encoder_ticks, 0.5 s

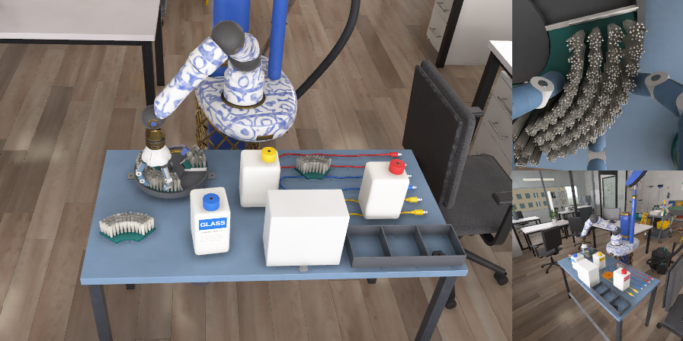R joints 21 51 -41 112 53 39 -64, 310 -342 61, -1 0 -100, 84 -54 -1, 60, tips 0 -40 147, 32 18 146, -32 17 146. Torso joints 529. Base. Camera 1729 -468 1272, -74 24 -63, 26 96 6
2289,2624,1581,3326,2656,2491,1322,60,0,-40,147,32,18,146,-32,17,146,529,0,0,2048

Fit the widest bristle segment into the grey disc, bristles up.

2239,2585,1504,3307,2608,2568,1394,71,0,-44,147,38,21,146,-38,22,146,528,0,0,2048
